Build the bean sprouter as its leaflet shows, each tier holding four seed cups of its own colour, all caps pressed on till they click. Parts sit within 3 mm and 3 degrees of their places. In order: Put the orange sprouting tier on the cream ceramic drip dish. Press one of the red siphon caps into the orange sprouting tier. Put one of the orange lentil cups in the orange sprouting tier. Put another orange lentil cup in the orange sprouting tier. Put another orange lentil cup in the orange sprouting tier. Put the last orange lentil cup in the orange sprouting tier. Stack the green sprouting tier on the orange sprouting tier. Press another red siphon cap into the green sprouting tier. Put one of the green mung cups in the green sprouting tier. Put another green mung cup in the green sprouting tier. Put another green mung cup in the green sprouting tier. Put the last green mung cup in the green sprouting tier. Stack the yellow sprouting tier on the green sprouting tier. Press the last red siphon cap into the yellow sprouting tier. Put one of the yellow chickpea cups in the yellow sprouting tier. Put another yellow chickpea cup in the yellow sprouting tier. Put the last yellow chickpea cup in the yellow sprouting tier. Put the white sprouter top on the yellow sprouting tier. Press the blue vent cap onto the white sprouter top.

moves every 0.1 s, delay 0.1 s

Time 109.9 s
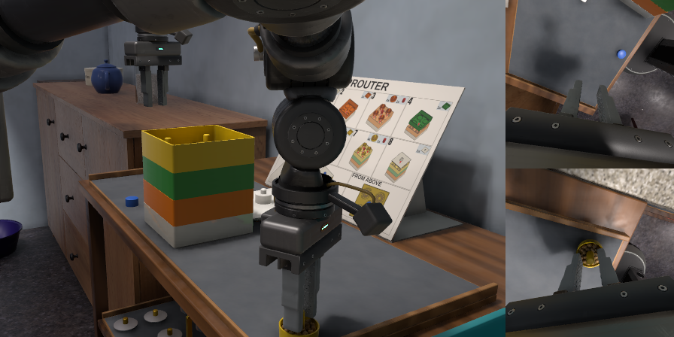C514 R517577378500600499448500414011e507483324 L451535519500600500428500431025e402450554

hold
hold
R499498500 L501500499500500500520
R499490500 L506503497
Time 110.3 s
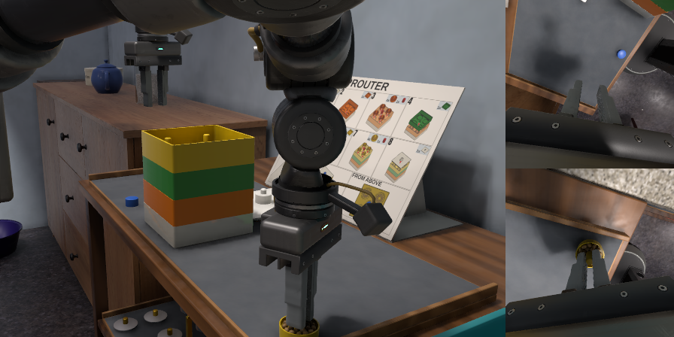C514 R517576378500600499448500414011e507483324 L452535519500600500428500431025e402450554

R499481502 L514507494
R494472512 L526514490
R487466524 L537519486e537508481
R482465534 L542521484
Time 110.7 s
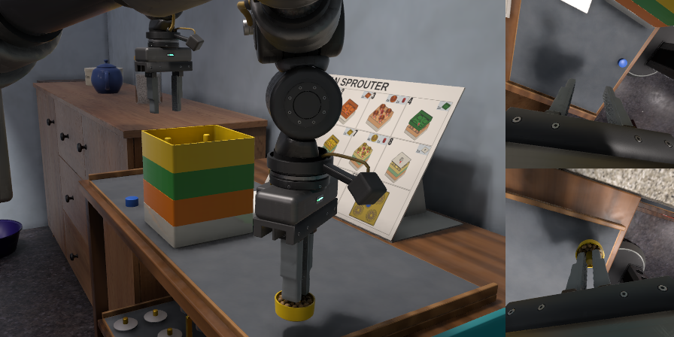C514 R514564384501600500448500414011e507477327 L464541514500600500428500431045e412453549

R478467540e506468535 L544522483
R475469544e505467540 L545522482
R475469544e502467541 L545522482
R476469544e499468541 L545522482
